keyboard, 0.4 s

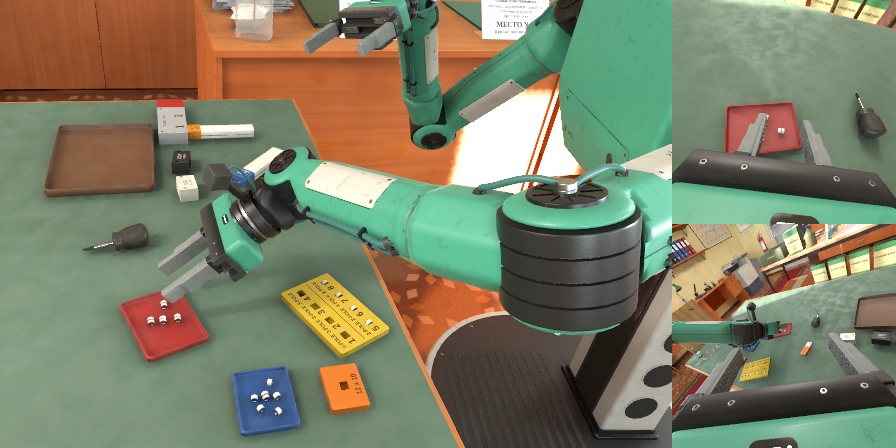R 32 304 927, -62 27 -74, -68 28 68, 110. L -161 516 591, -75 61 -24, -31 0 95, 44. Camera 568, 6 57 82, 100 -10 0

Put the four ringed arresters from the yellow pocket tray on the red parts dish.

L> d46 r56 w15 z66
